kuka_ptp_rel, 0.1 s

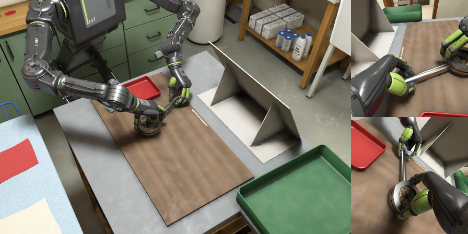R joints 78 40 -82 71 109 -61 -51, 573 -176 50, 1 -1 -100, 29 96 0, 85, tips 16 -3 126, 24 97 126, 6 97 125, -10 42 56, -22 42 51. L joints 62 28 -75 98 34 -59 91, 550 -9 29, 5 -50 -87, -99 -11 0, 16, tips 16 -32 124, 23 -62 125, 7 -64 125, -10 -43 56, -22 -42 51. Torso joints 395. Base. Camera 1243 -719 1001, -47 49 -73, 72 69 0

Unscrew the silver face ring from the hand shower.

R: PTP_REL {A1 0.57, A2 -4.50, A3 0.92, A4 -8.31, A5 1.50, A6 -8.16, A7 -11.75}
R: GRIP(69.5)
L: GRIP(0.9)
